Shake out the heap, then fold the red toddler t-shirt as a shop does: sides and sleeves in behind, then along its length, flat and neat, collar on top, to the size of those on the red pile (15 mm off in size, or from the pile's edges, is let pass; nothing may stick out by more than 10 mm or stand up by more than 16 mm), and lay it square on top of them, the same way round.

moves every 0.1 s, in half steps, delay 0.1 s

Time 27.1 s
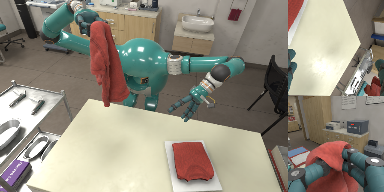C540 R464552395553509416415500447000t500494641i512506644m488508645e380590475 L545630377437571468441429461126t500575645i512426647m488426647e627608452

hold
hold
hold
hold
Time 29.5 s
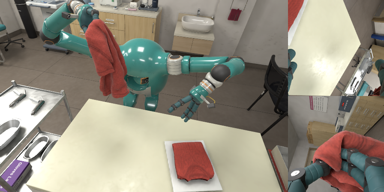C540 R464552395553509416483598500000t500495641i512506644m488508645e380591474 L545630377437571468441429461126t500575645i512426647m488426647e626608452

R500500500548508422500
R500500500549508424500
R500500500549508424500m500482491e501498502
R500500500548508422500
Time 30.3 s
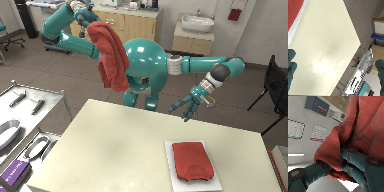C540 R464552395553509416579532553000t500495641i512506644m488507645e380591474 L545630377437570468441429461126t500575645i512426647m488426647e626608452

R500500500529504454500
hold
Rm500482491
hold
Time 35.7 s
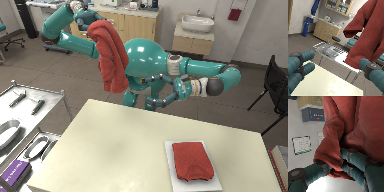C540 R464552395553509416584500554000t500495641i512506644m488507645e380591474 L511596372400508495493469595072t500547646i512458647m488458647e615611432

L476476496473518508500t500497500
L478478496473518506500t500496500i500505500m500505500
L477478494473518506500t500496500
L477478494474516505500t500495500
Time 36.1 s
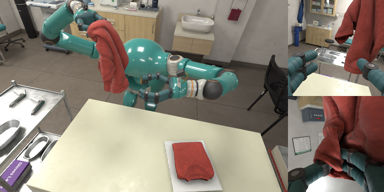C540 R464552395553509416584500554000t500495641i512506644m488507645e380591474 L506591371400504508508490599064t500543646i512462647m488462647e607612424

L485486498484510502500t500495500
Lt500497500i500503500m500503500
Lt500493499i500507499m500507499
Lt500499500i500500499m500500499
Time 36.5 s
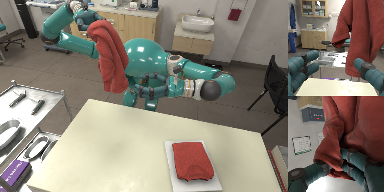C540 R464552395553509416584500554000t500495641i512506644m488507645e380591474 L503589371401504514514500599056t500538646i512465647m488465647e601613419

Li500498500m500498500
hold
hold
hold
L475500501e491494496
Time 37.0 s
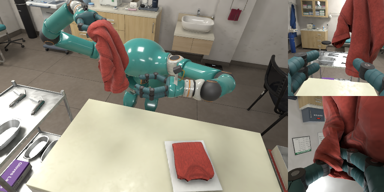C540 R464552395553509416584500554000t500495641i512506644m488507645e380591474 L503589371401504514514499599055t500537646i512465646m488465646e601613419

L449500504e478492488
L438500507e472496483
L440500507e473496485
L442500508
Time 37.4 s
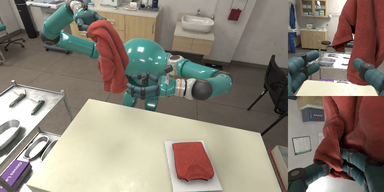C540 R464552395553509416584500554000t500495641i512506644m488507645e380591474 L494589371401504514514499599055t500537646i512465646m488465646e597612417

L443500510
L441496511
L443494510
L443490512
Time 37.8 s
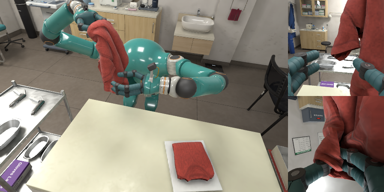C540 R464552395553509416584500554000t500495641i512506644m488507645e380591474 L481589373401504514514500599055t500537646i512465646m488465646e590611413

L448488513
L467492509
hold
hold
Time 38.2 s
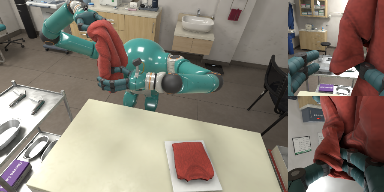C540 R464552395553509416584500554000t500495641i512506644m488507645e380591474 L471587376401504514514500599055t500537646i512465646m488465646e584609410

hold
hold
hold
hold
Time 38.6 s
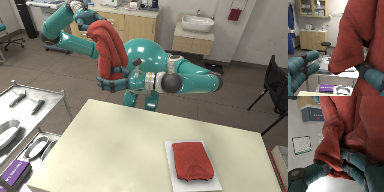C540 R464552395553509416584500554000t500495641i512506644m488507645e380591474 L471587376401504514514500599055t500537646i512465646m488465646e584609410

hold
hold
hold
Lt500492500i500507500m500507500
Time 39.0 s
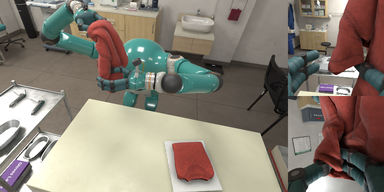C540 R464552395553509416584500554000t500495641i512506644m488507645e380591474 L471587376401504514514500599055t500537646i512465646m488465646e584609410

Lt500488500i500512500m500512500
Lt500488500i500512500m500512500
Lt500496499i500502500m500502500
Lt500487496i500509498m500509498
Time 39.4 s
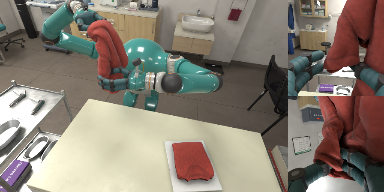C540 R464552395553509416584500554000t500495641i512506644m488507645e380591474 L471587376401504514514500599036t500527646i512474646m488474646e584609410

Lt500477491i500517495m500517495
Lt500472488i500523492m500523492
Lt500479490i500519493m500519493
Lt500488495i500513496m500513496
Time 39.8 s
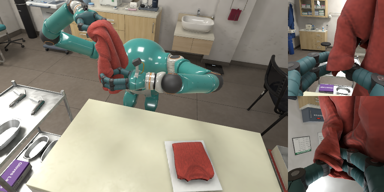C540 R464552395553509416584500554000t500495641i512506644m488507645e380591474 L471587376401504514514500599000t500505638i512490642m488490642e584609410

Lt500489496i500512496m500512496
Li500513495m500513495
Lt500487494i500514494m500514494
Lt500487493i500515494m500515494
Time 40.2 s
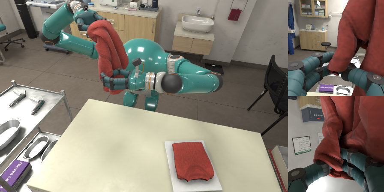C540 R464552395553509416584500554000t500495641i512506644m488507645e380591474 L471587376401504514514500599000t500503639i512492643m488492643e584609410

Lt500486493
Li500516493m500516493
Lt500485492
Li500517492m500517492
Lt500484491
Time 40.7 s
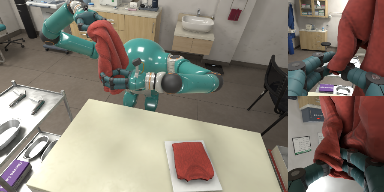C540 R464552395553509416584500554000t500495641i512506644m488507645e380591474 L471587376401504514514500599000t500502640i512492645m488492644e584609410

R500504500494496510500 L504500499499498498500
R498508499488492524500 L510500499499498496500
R494510500483490530500 L512498499498498494500i500518491
R494510502484488532500 L512498499498498494500e512482511
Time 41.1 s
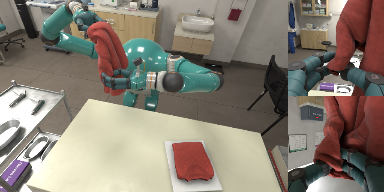C540 R464553395556510417581513556000t500495641i512506644m488507645e380592474 L472587375401506513513500599000t500502640i512492645m488492644e585609411

R496510501484488532500 L510500499500496494500
R496510501483488530500 L513498501500496494500
R496510501483488530500 L513500501498498494500
R496510499484488532500 L511500501498498494500
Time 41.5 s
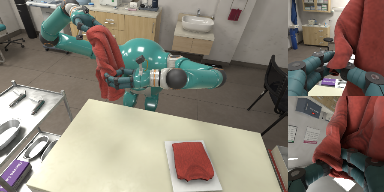C540 R463555396560513421570539560000t500495641i512505644m488507645e378594474 L475586375401510510510500599000t500502640i512492645m488492644e587605413

R496510499484488532500 L510500499498496494500
R496510501482490532500 L513498501500496494500
R496510501482490532500 L513498501500498494500
R496510501483488530500 L511500501498498494500
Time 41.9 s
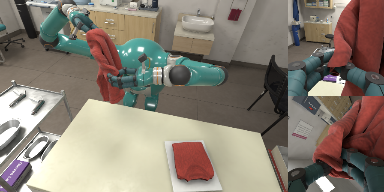C540 R462558396563518424553562558000t500495641i512505644m488507645e378595473 L478586375401515508508500600000t500502640i512492645m488492644e589603415

R496512499483488530500 L511500501498496494500
R496512499484488532500 L513498501500496494500
R496510501484488532500 L513498501500498494500
R494512502483488530500 L513500501498498494500
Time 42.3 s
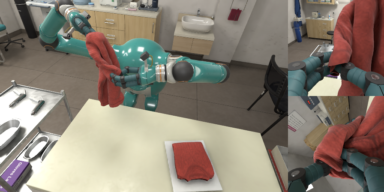C540 R461560396565524428531578554000t500495641i512505644m488507645e378596472 L480586375402519506506500600000t500502640i512492645m488492644e591601416

R494512500481486528500 L511500503498498494500
R494512502480484526500 L511500503500498494500
R496514501480484526500 L511500503500500494500
R494512500480484526500 L513500501501500496500
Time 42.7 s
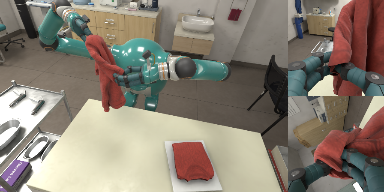C540 R460563396567527431508590544000t500495641i512505644m488507645e378598471 L483586376403523504504500600000t500502640i512492645m488492644e592600418

R494512500480482524500 L513500501499498496500
R494514502480482524500 L513500502498498494500
R494514502479482527500 L512498505500500494500
R494514502479484527500 L511498503500500494500
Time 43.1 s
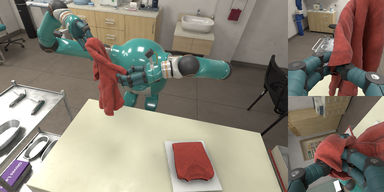C540 R459566396570530436485595529000t500495641i512505644m488507645e377601470 L486586376404527504504500600000t500502640i512492645m488492644e594599419

R496514501480484526500 L511500503500498494500
R494514500480482526500e501500498 L513500502498498494500
R494512500480482524500 L513500502498498494500
R492512502480484524500 L511500503500500494500m500518492
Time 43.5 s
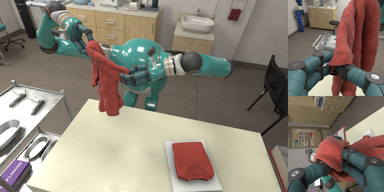C540 R457569397572535440464593510000t500495641i512505644m488507645e377602469 L488586377405531502503500600000t500502640i512492645m488492644e595597420

R494514502480484526500 L512500505500500494500
R494514500480484526500 L512500505500498494500
R494514500480482524500 L514498504500498494500t500483490
R494514502480482524500 L513498502500498494500i500518491m500518491
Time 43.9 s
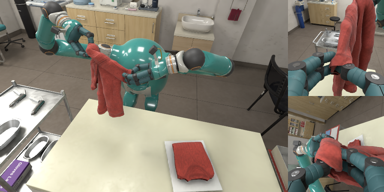C540 R456572397572540443446584491000t500495641i512505644m488507645e378603468 L491586378407536502502500600000t500502640i512492645m488493645e596596422

R494512502479480522500 L511500503500498494500
R494512502477478521500 L512500505498500494500
R494514500479478521500 L512500505500500492500
R494512500479480521500 L512500505500498492500
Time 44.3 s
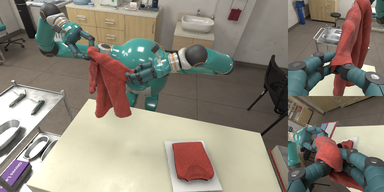C540 R455576397573543448436570469000t500495641i512505644m488507645e378605466 L494586379408540501501500600000t500502640i512492645m488493645e597595423

R494512502479478521500 L512498505500498494500
R494514502479478521500 L514498506500498494500
R494514500478478519500 L514500504500498492500
R494512502478478519500 L514500504500498492500
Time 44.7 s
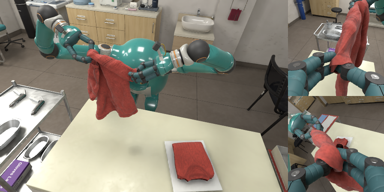C540 R454579397575547452433553448000t500495641i512505644m488507645e378607464 L496586380411545500500500600000t500502640i512492645m488493645e597594424

R492512502479478521500 L514500504500498492500i500519490
R494512502479478521500 L514500504500498494500
R494512500478478519500t500519489m500481491 L514500506500498494500e503486510
R492512500478480519500 L514498506500498492500e503488512
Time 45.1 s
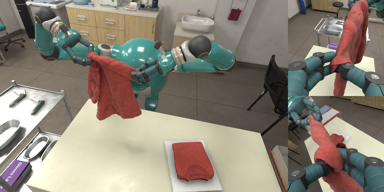C540 R453582398575551457437533430000t500495641i512505644m488507645e379609462 L499586381413550499498500600000t500502641i512492645m488493645e598592425

R492512502477480521500i500484492 L514498506500498492500
R492512502477478521500 L516500504500498492500
R492510500478478519500 L516498504500498494500
R490510501480480518500t500520488i500483491 L516500504500498494500
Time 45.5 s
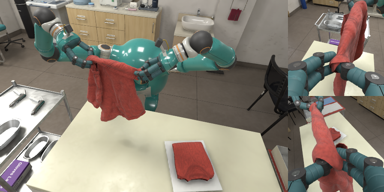C540 R452585398574555461447511416000t500495642i512505645m488507645e380610461 L501586383417555497497500600000t500503641i512492645m488493645e598590427

R490508503487488512500m500480490 L511500503
R494502502 L508500500499500498500
hold
hold
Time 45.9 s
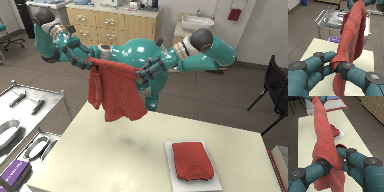C540 R452586398573557462453500412000t500495642i512505645m488507645e381610460 L503586384418557497497500600000t500503641i512492646m488493645e599590428

hold
hold
hold
hold
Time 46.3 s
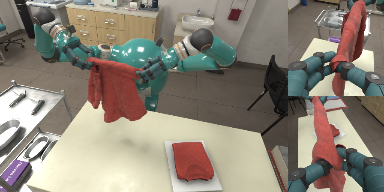C540 R452586398573557462453500412000t500495642i512505645m488507646e381610460 L503586384418557497497500600000t500503641i512492646m488493645e599590428

hold
hold
hold
hold
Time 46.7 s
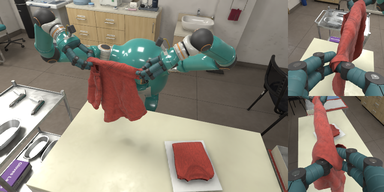C540 R452586398573557462453500412000t500495642i512505645m488507646e381610460 L503586384418557497497500600000t500503641i512492646m488493645e599590428

hold
hold
hold
hold
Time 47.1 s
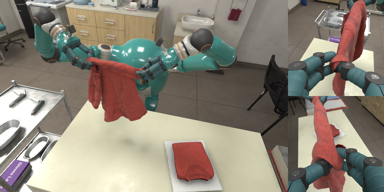C540 R452586398573557462453500412000t500495642i512505645m488507646e381610460 L503586384418557497497500600000t500503641i512492646m488493645e599590428

hold
hold
hold
R481506478499504502500 L490516478498496501500
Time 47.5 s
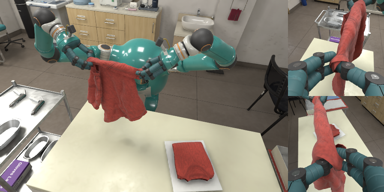C540 R452586398573557462453500412000t500495642i512505645m488507646e381610460 L503586384418557497497500600000t500503641i512492646m488493645e599590428

R471516456497508503500 L473536456496492499500
R468522447496510501500 L466546445496490499500
R470522446496510501500e499504498 L466546447496490499500
R473522449497510503500 L467546449494490500500
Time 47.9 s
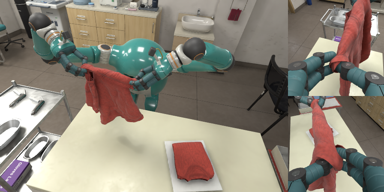C540 R447590389570558457449497414000t500495642i512505645m488507646e381611458 L496594375419558491491503600000t500503641i512492646m488493645e595591425

R473524449497512503500 L469548451494490502500
R475530447496512501500 L469550451496490501500
R475530447494510502500 L469552449496490499500
R474532445495510504500 L468552445494490500500
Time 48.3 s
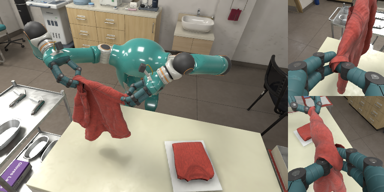C540 R442596377565558451443494418000t500495642i512505645m488507646e382613457 L489604364420558484485506599000t500503641i512492646m488493645e591593420

R475534441497512503500 L467554441494490500500
R476540438497512503500 L470558440496490499500
R479544441497510503500 L472558444495490497500
R482544453495510504500 L476558453493490498500
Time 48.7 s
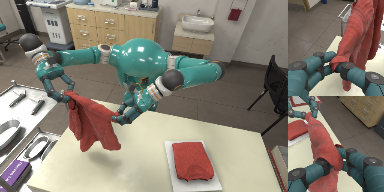C540 R437604364559558444438489422000t500495642i512505645m488507646e384616454 L483616352422558476478510597000t500503641i512492646m488493645e583597415

R487544468495510504500 L484558467494490500500t500482490e487512489
R495546489499504502500 L495556489498496499500e498512494
R500548508502498501500 L500554508501502498500e507516496
R504550528505494503500 L506554527503506495500t500482489m500519490e519516501
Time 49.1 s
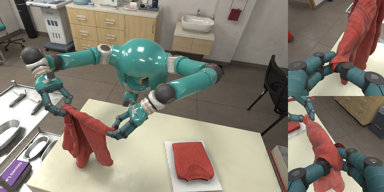C540 R435615359556559441435487425000t500495642i512505645m488507646e384621453 L480628347424558471474513596000t500502641i512492646m488493645e580600412

R504552545505492503500 L508552543503510495500e527510507
R508554556507490502500 L512554557505510495500i500520490
R510556564507490502500 L514552563505510495500
R510556566507490502500 L512550563505510495500
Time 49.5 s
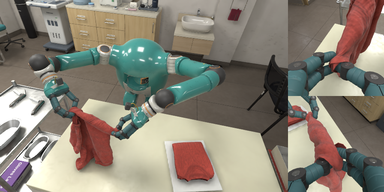C540 R436626369558562447440489421000t500495642i512505645m488507646e378627459 L482640357424562478481512597000t500502641i512492646m488493645e585603413

R510554564506490500500 L511550561505510495500
R509554560507490502500 L511548555505510495500
R510552556507490502500e477512538 L512546549505510496500
R511550553507490502500e479508537 L511544545505510496500e516506506
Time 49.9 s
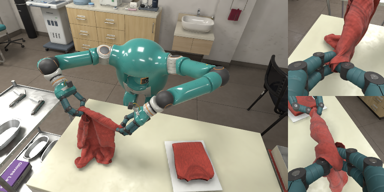C540 R439639383560565454446491416000t500495642i512505645m488507646e371632469 L484651370425565485489509599000t500502641i512492646m488493645e591605415

R511550553507490502500e481510537 L513542544505508495500
R511550555504490501500e483510536 L510540543503508495500
R513552554506490500500e485510535 L511542545505510495500
R513548554507490502500e486504533 L512540542505510496500
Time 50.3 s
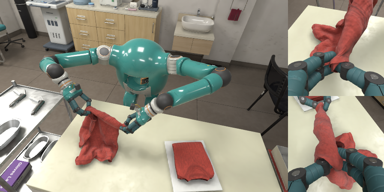C540 R441650395562568461452494412000t500495642i512505645m488507646e367634477 L486660380427568492495506600000t500502641i512492646m488493645e594607416

R511550553507490502500 L512540542503508497500
R511552555507490502500 L512542542505508495500
R511546555505490503500 L510534543503510495500
R511550553507492504500 L511538545502510493500
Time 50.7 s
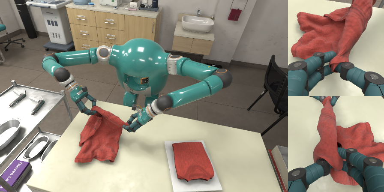C540 R444661407564570469458497409000t500495642i512505645m488507646e364635484 L489669390429570499502503600000t500502641i512492646m488493645e597609417

R513550552507492504500 L510538543502506491500
R513550554508492506500 L510538541502506491500
R511548555508492506500 L510536543502506493500e498494501
R511550553508492506500 L510536543502506491500
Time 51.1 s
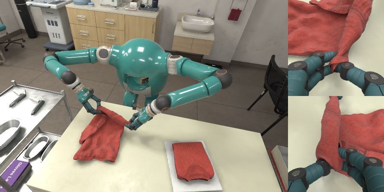C540 R447672419562574476464501407000t500495642i512505645m488507646e362635490 L491678400433574504508502600000t500502641i512492646m488493645e597610417

R511550553508492506500 L510534543500506492500
R513550554508492506500 L510534543500506492500
R512546551507492504500 L511532538502506491500
R507528531505494503500 L507520523
